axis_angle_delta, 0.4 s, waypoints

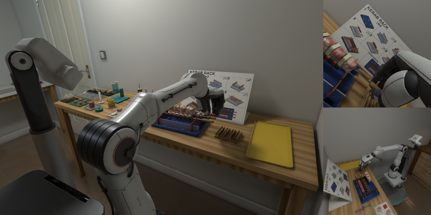R 600 -32 129, 29 -13 -95, 96 3 29, 8, tips 24 57 174, 32 87 180, 6 87 181, -16 67 164, -29 59 138. Base. Camera -237 -270 529, 79 49 -38, 50 -86 -7

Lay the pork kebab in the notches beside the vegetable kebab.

position: 0.3 3.8 -2.3; rotation: 0.40 -0.20 0.89 3.9; gripper: 0.0; thumb: 0.4 3.1 -1.4; index: -0.3 -2.0 -0.7; middle: 0.0 -1.4 -0.6; ring: -0.2 0.6 0.4; little: -0.1 0.0 0.0
base: 0.0 0.0 0.0
